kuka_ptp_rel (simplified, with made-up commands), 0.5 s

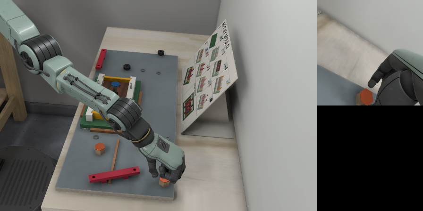R joints 39 60 32 19 -59 -33, 754 -457 54, 0 0 -100, 98 -20 0, 24, tips 19 26 149, 20 87 150, 8 52 89, -13 48 80. Torso joints 631. Base. Camera 681 -1146 892, 4 77 -64, 100 0 7

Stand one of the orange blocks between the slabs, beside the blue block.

PTP_REL {A1 -0.01, A2 0.28, A3 -1.28, A4 0.19, A5 0.94, A6 -0.37}
GRIP(0.0)
SET_thumb({thumb_x 0.2, thumb_y 6.6, thumb_z 0.0})
SET_index({index_x 1.3, index_y -8.3, index_z 0.2})
